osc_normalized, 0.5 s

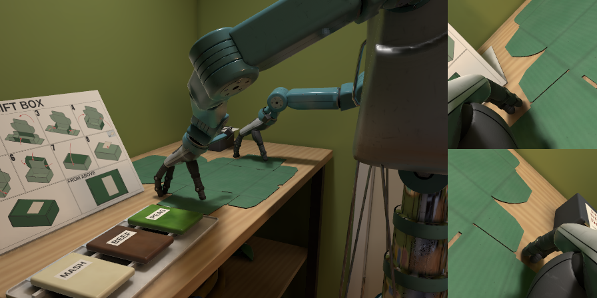R 591 -191 817, -5 0 -100, 100 3 -5, 96, tips 15 -12 123, 21 106 124, 4 106 125. L 522 224 818, -6 -1 -100, -98 -17 6, 96, tips 15 12 123, 21 -106 124, 4 -106 125. Base. Camera -160 946 1181, 59 -77 -24, -80 -61 0

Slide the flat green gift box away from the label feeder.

[-0.162, -0.001, -0.004, 0.010, 0.006, -0.014, -1.00, 0.000, 0.000, 0.000, 0.000, 0.000, 0.000, 0.000, 0.000, 0.000, -0.150, -0.086, -0.005, 0.001, -0.003, -0.014, -1.00, 0.000, 0.000, 0.000, 0.000, 0.000, 0.000, 0.000, 0.000, 0.000, 0.000, 0.000, 0.000]
